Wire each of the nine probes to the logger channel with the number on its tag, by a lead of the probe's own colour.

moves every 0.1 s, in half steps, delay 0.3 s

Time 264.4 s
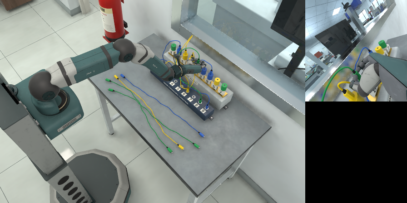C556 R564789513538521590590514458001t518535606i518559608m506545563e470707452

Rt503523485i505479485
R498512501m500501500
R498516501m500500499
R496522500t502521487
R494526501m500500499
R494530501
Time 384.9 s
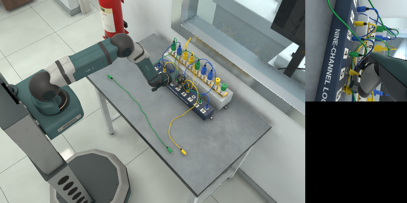C556 R545817491574564483527494596002t517535606i518557608m507545563e468702453

hold
hold
R504500498
R505502497
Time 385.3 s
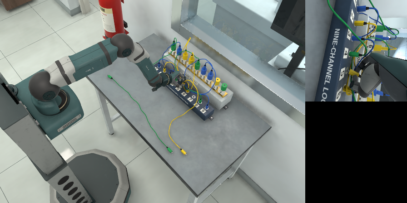C556 R546817491574565483527494596001t517535606i518557608m507545563e468702453

hold
R502504499t502512494i502488494
R500506500t502514493i503487493
R500508500
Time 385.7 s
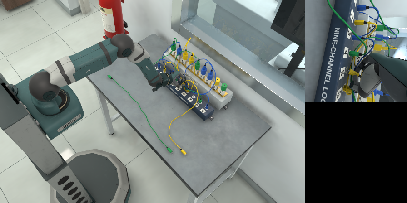C556 R546817491574564483528494596001t517535606i518557608m507545563e469702453

hold
hold
hold
R499506498
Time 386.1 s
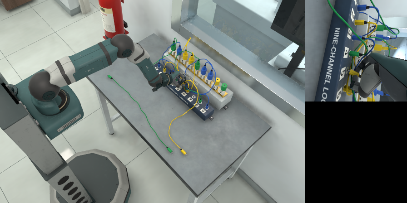C556 R546817491575564483527494596001t516535606i518557608m507545563e469702453

hold
R496506497
hold
R497506499
R497506499
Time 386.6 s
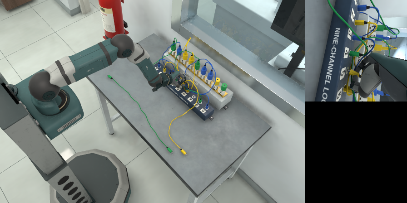C556 R546817491574564483528494596001t516535606i518557608m507545563e469702453

hold
hold
hold
hold
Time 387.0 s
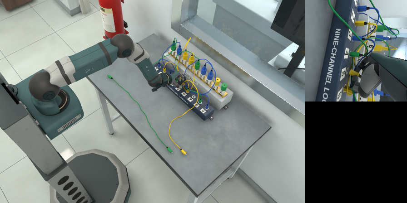C556 R546817491575564483527494596001t516535606i518557608m507545563e468702453

R497506499502500499500
R495508498504502500500
R495508498
R493508499
R491510500
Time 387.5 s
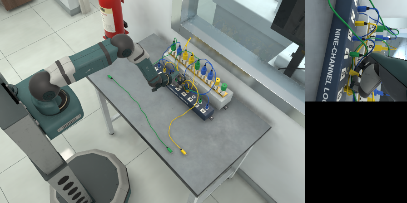C556 R545817491575564483528493596001t516535606i518557608m507545563e468702453

R491510500
R491512500
R491514500499500503500
hold
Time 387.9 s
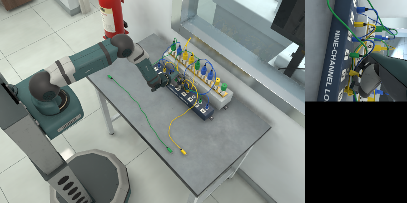C556 R545817492575565484528491596001t515535606i518557608m507545563e468702453

hold
hold
R495510498t504515492i503485491
R495508498t506522486i505479485m500500501
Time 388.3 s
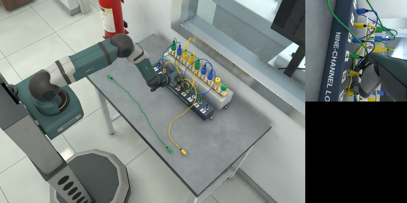C556 R544818492574565484528491596001t515535606i518558608m507545563e468703453

R494512496t506523485i505478484
R495516494
R495522494m500500499
R493528495
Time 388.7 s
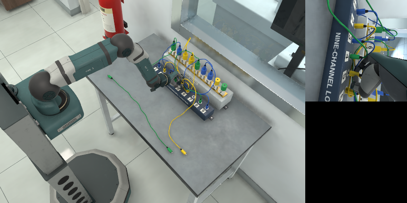C556 R544818492574565484528491596001t515535606i519558608m507545563e468702454

R493532495
R495532494
R495528494
hold
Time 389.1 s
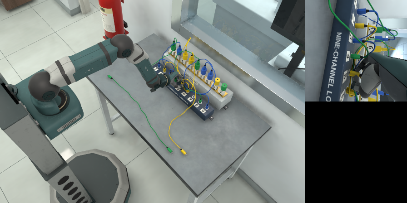C556 R544818492574565484528491596001t514536606i518558608m507545563e468703453

hold
R496512495
R496498497t507522486
R497496499t506516491i504484489m500500503
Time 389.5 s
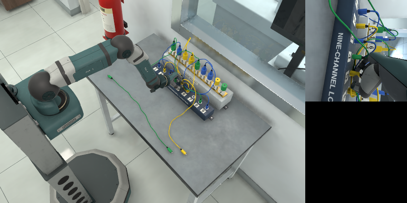C556 R544819492574565485528490595001t514536605i518558608m507545562e468704454

Rt504504498i501497496m500499506
Rt502494500i499507499m500497509
Rt502492501i499508499m499499509
R499498498t501492502i499508500m499500507
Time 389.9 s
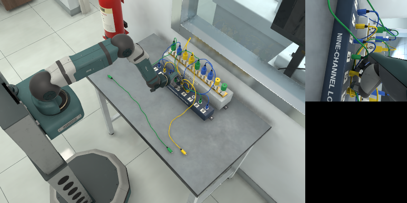C556 R543819492574566484528492596001t515535606i518558608m507545564e468703454

Rt500496500i499506500
Rt500500499m500501504
R498498501t500501499m500502503
R482484504500498500500i500501501m500502503
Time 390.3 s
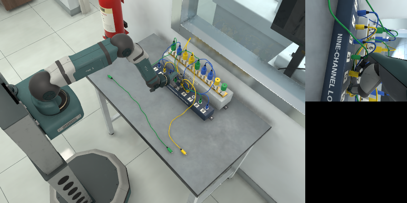C556 R543818492574566484528492596012t517527607i517566607m506543573e468702454

R464464509500496500500i500500501
R450440511499494498500i500499501m500500499
R447424506500494500500i500498500
R456424479499500503500i500498500
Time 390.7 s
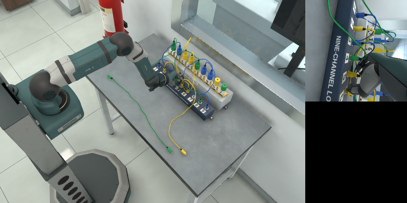C556 R541816492574566485527492596014t517528606i517569608m506544576e468701454

R469436446498506505500i500498499
R488462417499514507500
R504486398500520509500
R514502391500522509500i500499500
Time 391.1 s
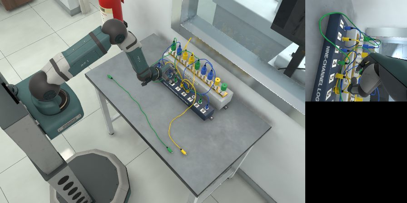C556 R530801491574566486525492597013t517528606i517567608m506544575e463685454

R515506390499522507500
R515508388499524507500
R515512388500524509500
R515518390502524508500
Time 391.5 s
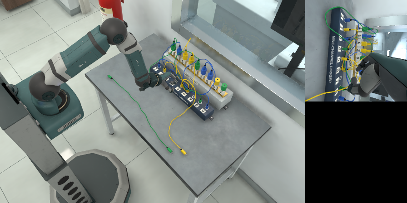C556 R531799470567570477538494592012t517528606i517566608m506544574e464676445

R514526391501524506500
R514530391501524506500
R515534393501524506500
R514540395500522504500
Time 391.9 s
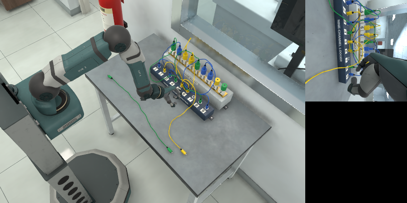C556 R533802447558574466554496584012t517528606i517566608m506544574e468675434

R513544398500522504500
R512546401500522504500
R512550401502522504500
R510552402502522504500
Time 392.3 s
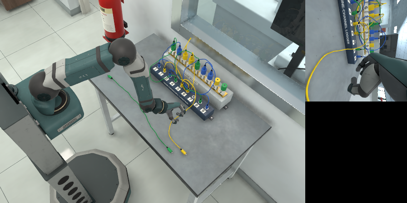C556 R535810425549576458567498574012t517528606i517566608m506544574e473680423

R510552406502520504500
R510546420499516503500
R507536437499512503500
R502520463500508500500
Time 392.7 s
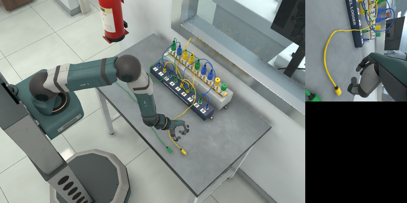C556 R537819407541578453577499564012t517528606i517566608m506544574e477689411

hold
hold
hold
R501520497
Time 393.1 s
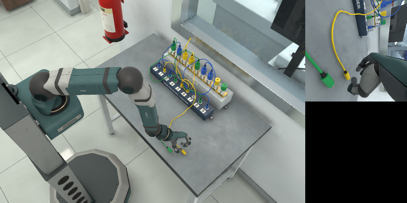C556 R538827394535579449583500556012t517528606i517566608m506544574e479697404

R500538496
R498542496
R500532500
R498518501
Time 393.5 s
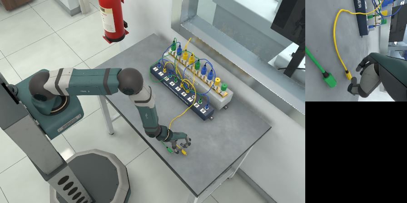C556 R538829393535579449583500556012t517528606i517566608m506544574e479698403

hold
hold
Rt501504500i501495500
hold
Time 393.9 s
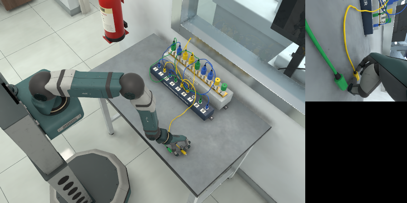C556 R538835393535578449583500556012t517528606i517566608m506544574e480705403

hold
Rt500503500i500496500
hold
Rt500502500
Rt500500499i500498499
